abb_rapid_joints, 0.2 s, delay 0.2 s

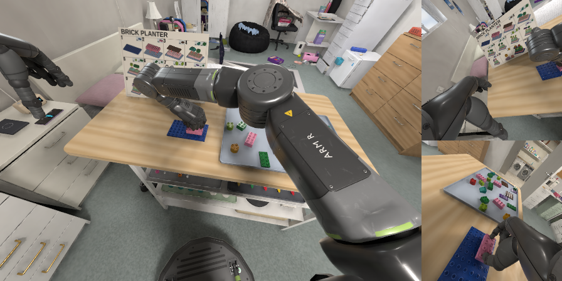R joints 110 -6 -109 53 94 -115 168, 568 -47 53, 12 -5 -99, -38 -93 0, 22, tips 15 20 124, 15 71 125, 6 44 65, -10 42 58, -21 41 53. L joints 98 50 -43 110 71 -111 46, 497 261 262, 0 -1 -100, -100 0 0, 96, tips 15 12 123, 21 -106 124, 4 -106 125, -13 -107 122, -28 -104 102. Torso joints 172. Base. Head -11 40. Camera 166 -15 447, 62 -15 -77, -20 -98 4
T_ROB_R: MoveAbsJ [109.8,-5.7,-108.7,52.9,94.4,-115.1,168.0], vmax, fine, tool0;
T_ROB_R: g_MoveTo 22.1;
T_ROB_R: Set_thumb [14.8,20.3,123.9];
T_ROB_R: Set_index [15.3,70.6,124.8];
T_ROB_R: Set_middle [6.4,44.0,64.8];
T_ROB_R: Set_ring [-9.8,41.9,58.4];
T_ROB_R: Set_little [-21.3,40.7,52.7];
T_ROB_L: MoveAbsJ [98.2,49.9,-42.8,109.5,71.2,-111.2,46.0], vmax, fine, tool0;
T_ROB_L: g_MoveTo 96.0;
T_ROB_L: Set_thumb [15.1,12.0,123.1];
T_ROB_L: Set_index [21.1,-105.7,124.2];
T_ROB_L: Set_middle [4.0,-106.2,125.3];
T_ROB_L: Set_ring [-12.5,-106.9,121.5];
T_ROB_L: Set_little [-28.1,-104.4,102.2];
Set_torso [172.3];
Set_base [0.0,0.0,0.0];
Set_head [-11.5,40.2];

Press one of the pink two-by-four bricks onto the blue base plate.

T_ROB_R: MoveAbsJ [108.7,-5.9,-108.9,52.8,93.9,-114.4,168.3], vmax, fine, tool0;
T_ROB_R: g_MoveTo 7.4;
T_ROB_R: Set_thumb [15.1,24.6,123.2];
T_ROB_R: Set_index [15.9,66.5,124.0];
T_ROB_R: Set_middle [6.4,44.5,64.4];
T_ROB_R: Set_ring [-9.9,42.4,57.8];
T_ROB_R: Set_little [-20.9,40.7,52.7];
Set_base [0.0,0.2,0.0];
Set_head [-11.3,40.1];
